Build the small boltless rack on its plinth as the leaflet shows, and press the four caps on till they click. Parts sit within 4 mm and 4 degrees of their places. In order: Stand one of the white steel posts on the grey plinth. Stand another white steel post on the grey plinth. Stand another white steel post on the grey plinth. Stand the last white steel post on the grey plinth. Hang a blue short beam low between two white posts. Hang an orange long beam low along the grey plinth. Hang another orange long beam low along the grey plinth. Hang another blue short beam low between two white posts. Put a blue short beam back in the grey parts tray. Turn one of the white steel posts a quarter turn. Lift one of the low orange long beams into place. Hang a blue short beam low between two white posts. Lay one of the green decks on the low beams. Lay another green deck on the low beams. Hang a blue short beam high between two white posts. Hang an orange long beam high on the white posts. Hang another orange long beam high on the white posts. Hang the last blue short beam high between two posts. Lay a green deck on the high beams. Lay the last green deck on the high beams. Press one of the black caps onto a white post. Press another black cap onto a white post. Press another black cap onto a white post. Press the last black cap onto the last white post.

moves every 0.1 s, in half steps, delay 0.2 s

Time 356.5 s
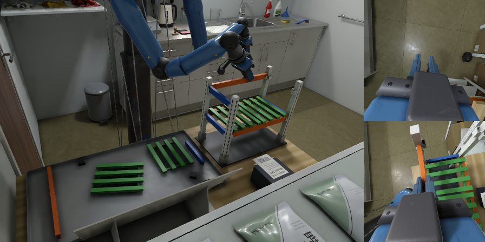C534 R581613511557576531547500412012e483608516 L617641673534592519544503410021e535619623

hold
R500500500500500500510
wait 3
R498500501
hold
R500488500
R500468500
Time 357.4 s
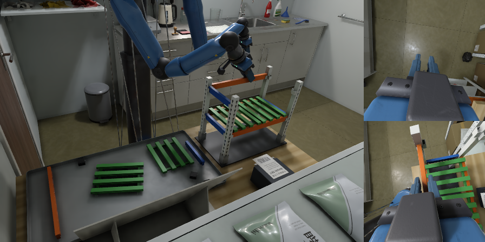C534 R581613511557576531547500412022e483608516 L617641673534592519544503410021e535619623

R496448495500502500500
R489436487502504499500
R468444465502510499500
R437466432504518501500
R413486408504526501500
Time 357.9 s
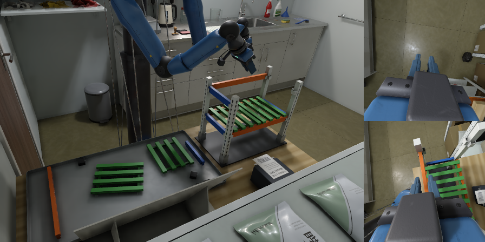C534 R580601509558576530545501411022e486605514 L617641673534592519544503410021e535619623

R404498401504528501500
R402508400504528501500
R400514402503530501500
R402518406501530502500
R401524409501528504500
